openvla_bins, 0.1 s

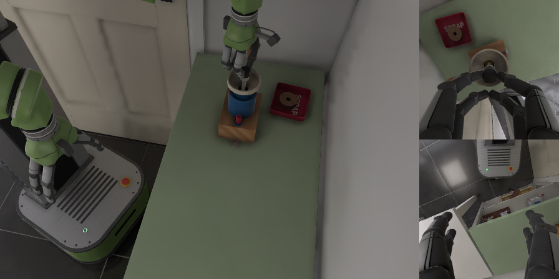R -299 60 772, 1 54 84, 53 -71 45, 126, tips 18 -74 147, 18 74 147, -18 74 147, -18 -74 147. L 77 -191 931, 0 54 84, -53 71 -46, 26, tips 19 21 146, 18 -21 147, -18 -8 142, -18 7 142. Base. Camera 918, 0 -54 -84

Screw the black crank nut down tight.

128 128 128 128 128 128 255 128 128 128 128 128 128 128 128 128 128 128 128 128 123 120 128 128 128 71 128 133 128 128 122 128 128 119 130 128 138 130 128 128 128
